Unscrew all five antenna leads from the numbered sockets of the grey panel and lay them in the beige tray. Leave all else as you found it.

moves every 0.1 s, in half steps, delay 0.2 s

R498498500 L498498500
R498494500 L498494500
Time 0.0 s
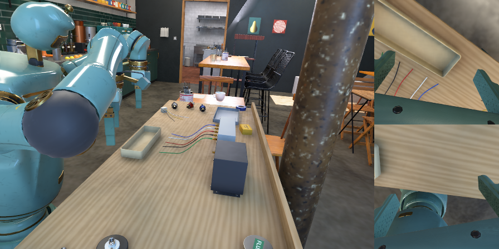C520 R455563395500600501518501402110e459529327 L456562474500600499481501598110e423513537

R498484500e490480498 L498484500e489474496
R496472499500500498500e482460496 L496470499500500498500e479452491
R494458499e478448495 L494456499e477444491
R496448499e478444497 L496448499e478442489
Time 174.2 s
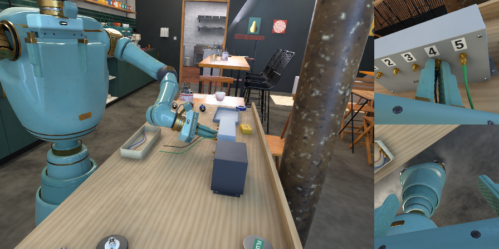C520 R424525399501600500450501414110e364485363 L532583452594534502484547413008e481542519

L500498498389498521500
L500498498387498523500
L500496498391498522500e483532560
L500496500412498518500
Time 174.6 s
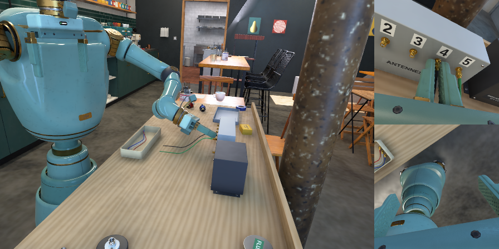C520 R423525400501600500450501414110e364486363 L532583451588534467484455412008e482547541

L500496500438498513508
L500498500466498507500
L498502502493498503500
L500500502521500496500
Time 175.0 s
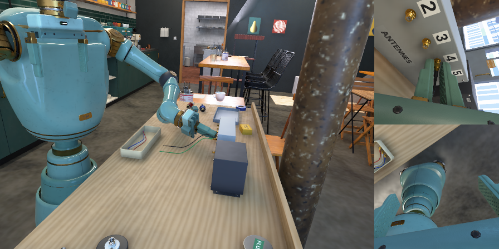C520 R424525399501600500450501414110e364486363 L533582451585519451491414450016e479552546

L500502502549500490500
L500502502579500484500e522464466
L500502502600498481500
L500500502609498478500
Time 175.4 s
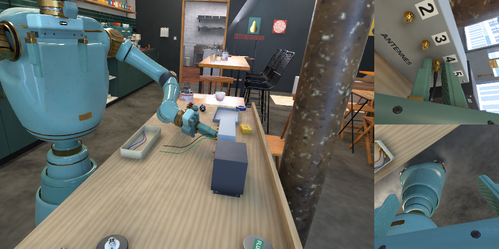C520 R424525399501600500450501414110e364486363 L533582451586524455489422439016e480550545

L499502504613500479500e506474424
L501500504613498479500
L501498504613498479500
L498496502613498479500
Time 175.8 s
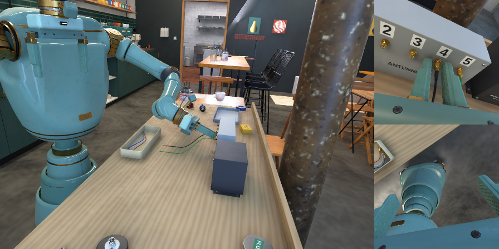C520 R424525399501600500450501414110e364486363 L533583451591538484482500402016e483543527

L498496502609498480500
L498496502588498482500e473498435
L498496502562500487495
L500496502534500493500
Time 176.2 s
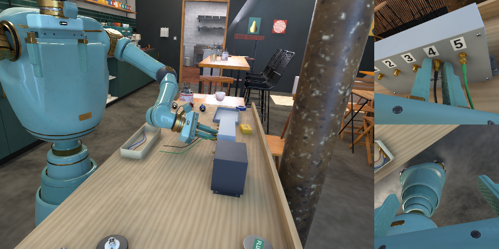C520 R424525399501600500450501414110e364486363 L532583452596526512488573433016e478542511

hold
L500500502500500500497
L498500500
L500498500500500500497
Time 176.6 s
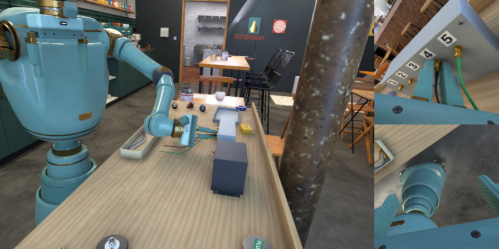C520 R424525399501600500450501414110e364485363 L532583452597519517492587451011e476542508

hold
hold
L500498500496500501500
L500498500476500505500
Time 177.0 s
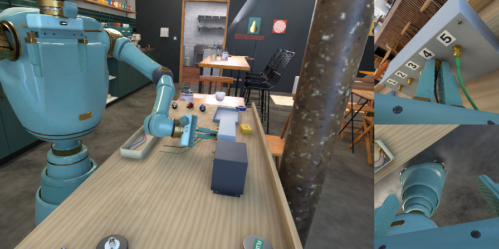C520 R424525399501600500450501414110e364486363 L532583452597519517491587451008e476542508

L500500500451500508500
L500500500421500514500
L500500500400500519500
L500500500389500521500e526500581
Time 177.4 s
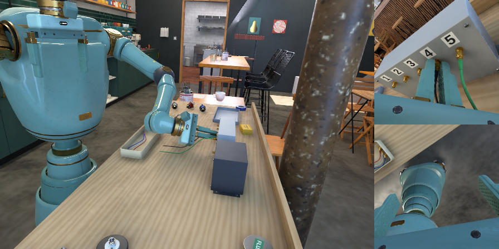C520 R424525399501600500450501414110e364486363 L532583452596527511488571431008e479542515

L498500498387498521500
L498500498389498521500
L498498498387498523500
L500498498389498523500e493526570
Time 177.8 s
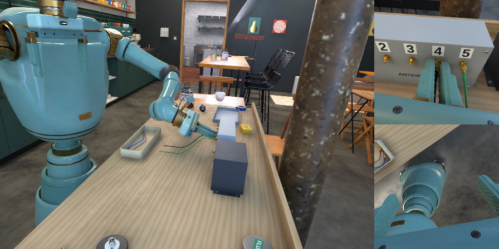C520 R424525399501600500450501414110e364486363 L532583451591538486482507402008e483543528

L500496500393498522500
L500496500412498518500
L500496500436498513508
L500498500466498507500
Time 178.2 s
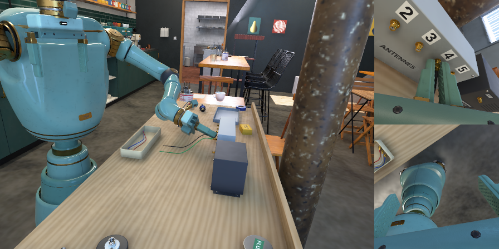C520 R423525400501600500450501414110e364486363 L533583451586527457487430430008e481548543

L498502502493498503500
L498500502523500497500e510484492
L500500502549500492500
L502502502577498486500
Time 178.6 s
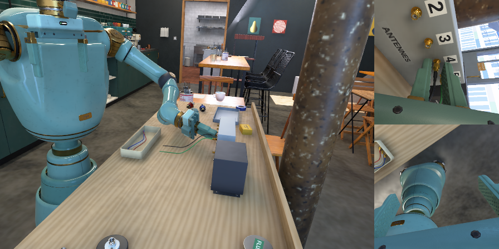C520 R424525399501600500450501414110e364486363 L533582451585518451492412453016e478553546

L500502502600500481500e520464447
L500500502611500479500
L501500504615500478500
L499500504615498478500e497480411
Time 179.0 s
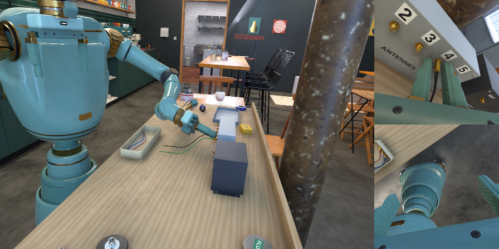C520 R424525399501600500450501414110e364486363 L533583451588533465485448416016e482546540

L499498504615498478500
L500496502613498479500
L498496502609498480500
L498496502590500482500
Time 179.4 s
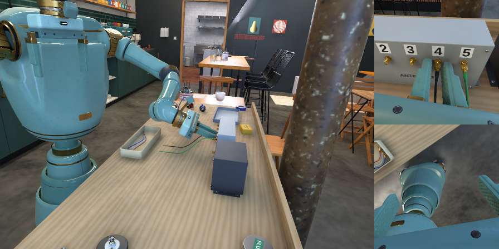C520 R424525399501600500450501414110e364485363 L533583452593536496484532407016e482542523

L498496502564500487500
L500498502534498493500
hold
L500498500500500500500
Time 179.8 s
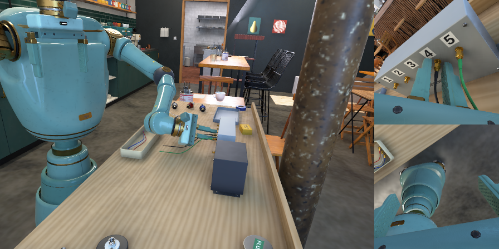C520 R424525399501600500450501414110e364486363 L532583452597520516491586449016e476543508

L498498500
hold
hold
L500498502500500500495
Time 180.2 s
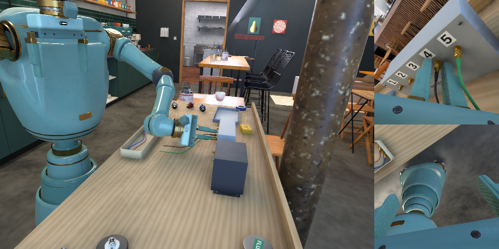C520 R424525399501600500450501414110e364486363 L532583452597519517491587451016e476543508

hold
L500498500500500500496
L500498500500500500497
hold
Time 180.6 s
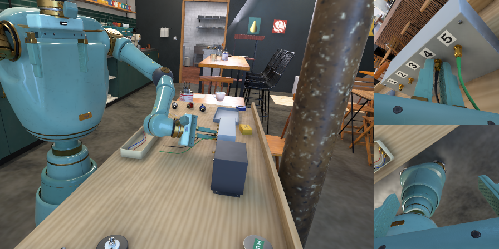C520 R424525399501600500450501414110e364486363 L532583452597519517491587451011e476543509

L500498502500500500497
hold
hold
L500498502489500502500
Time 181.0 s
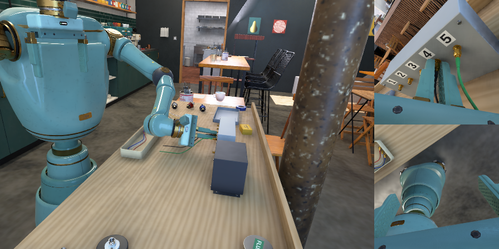C520 R424525399501600500450501414110e364486363 L532583452597520517491587451008e476543508

L498500502466500505500
L498502502439500509500e521494537
L498502502413500516500
L498502500395500520500
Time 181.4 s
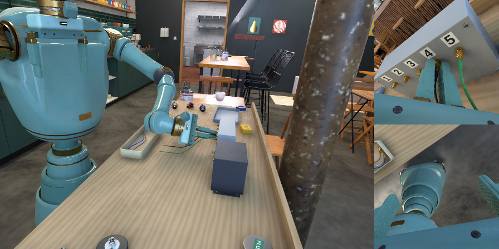C520 R424525399501600500450501414110e364486363 L532583452596526511488572431008e479542513

L498502500389498523500
L498502500387498523500
L498500500387498523500e505514581
L498500500389498523500
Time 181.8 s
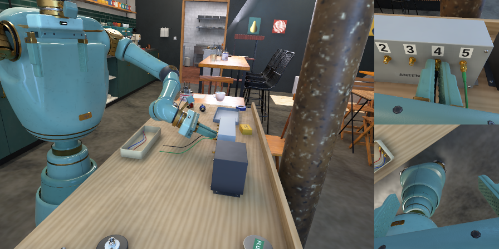C520 R424525400501600500450501414110e364486363 L532583451592538487482509402008e482542525

L498498500387498523500
L498498500399498521500
L498498500422498518500e483530531
L498498500448498511508
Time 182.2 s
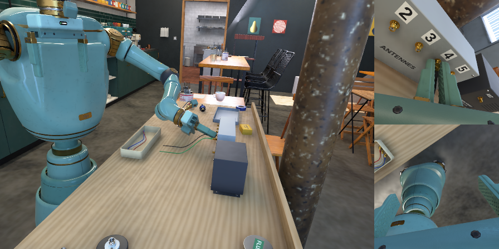C520 R423525400501600500450501414110e364486363 L532583451586527458486431429008e482547542

L498498500476498505500
hold
hold
L500502502511500498500
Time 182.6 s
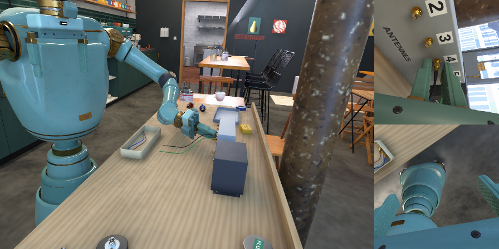C520 R424525399501600500450501414110e364486363 L532582451585517451492412454016e479552546

L500502502532500495500
L500500502560500488500
L500500502589500484500e521462458
L500502502607498480500
